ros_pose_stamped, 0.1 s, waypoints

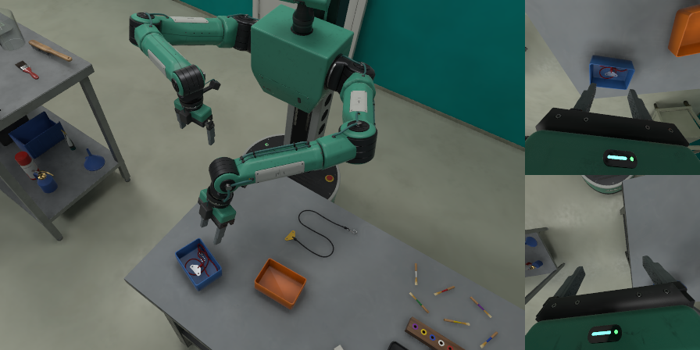R 575 -62 223, 0 0 -100, 0 100 0, 110. L 800 177 159, 33 -4 -94, 31 95 7, 60. Camera 1149 566 1099, -51 -33 -80, -57 82 3
right_pose: {position: {x: 0.5747, y: -0.0618, z: 0.2228}, orientation: {x: 0.000, y: -1.000, z: 0.001, w: 0.001}}
right_gripper: {position: 0.1100}
left_pose: {position: {x: 0.8004, y: 0.1774, z: 0.1592}, orientation: {x: 0.159, y: 0.972, z: 0.008, w: 0.170}}
left_gripper: {position: 0.0603}

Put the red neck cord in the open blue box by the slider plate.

finished: true
